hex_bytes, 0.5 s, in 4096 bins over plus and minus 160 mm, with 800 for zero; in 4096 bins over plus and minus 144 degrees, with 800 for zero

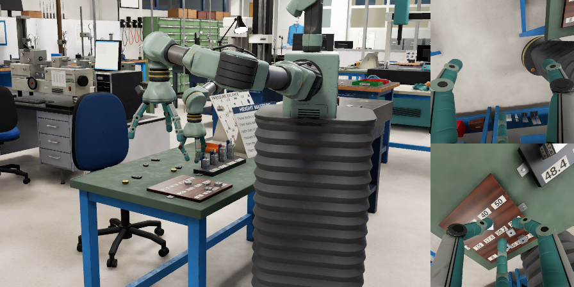R -79 488 1936, 0 100 0, 98 0 -21, 39, tips 0 -28 147, 24 14 147, -24 14 146. L -155 278 1394, 0 100 0, 22 0 97, 142, tips 0 82 147, 71 -41 147, -71 -41 147. Base. Camera 582, 0 22 98, 100 -1 0

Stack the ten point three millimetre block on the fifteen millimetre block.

7FE80491D803801807B998008008008008008008008008007FF8057FE800800800000800800800800800800800800800800800800
